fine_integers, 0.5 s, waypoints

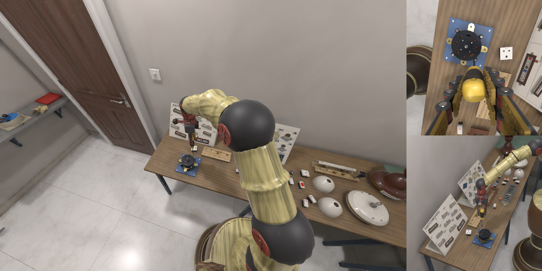R 573 308 281, 0 0 -100, 100 6 0, 31. Base. Camera 56 201 958, 64 4 -77, 7 -100 0
57293,30812,28064,-21507,-22869,-47,3067,0,0,0

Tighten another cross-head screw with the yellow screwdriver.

56063,32437,28915,-6706,-30586,-47,2152,9,-8,2
